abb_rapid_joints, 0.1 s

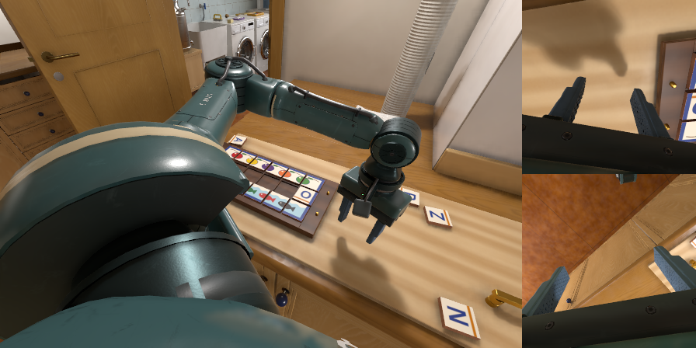R joints 135 69 -93 121 -54 114 -120, 291 -287 1224, 0 0 -100, 0 100 0, 110. L joints 91 57 -97 118 88 -84 71, 394 224 968, -1 0 -100, -15 99 0, 59. Torso joints 434. Base. Head 60 41. Camera 71 73 1370, 38 65 -66, 86 -50 0
T_ROB_R: MoveAbsJ [135.1,69.2,-92.7,121.4,-53.7,113.9,-120.2], vmax, fine, tool0;
T_ROB_R: g_MoveTo 110.0;
T_ROB_L: MoveAbsJ [90.6,56.6,-97.1,118.3,87.6,-84.2,70.6], vmax, fine, tool0;
T_ROB_L: g_MoveTo 58.9;
Set_torso [433.8];
Set_base [0.0,0.0,0.0];
Set_head [59.8,41.2];

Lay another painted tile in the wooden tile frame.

T_ROB_R: MoveAbsJ [135.1,69.2,-92.7,121.5,-53.7,113.8,-120.2], vmax, fine, tool0;
T_ROB_L: MoveAbsJ [89.6,45.6,-95.8,114.2,87.7,-84.5,60.0], vmax, fine, tool0;
Set_head [59.6,41.2];
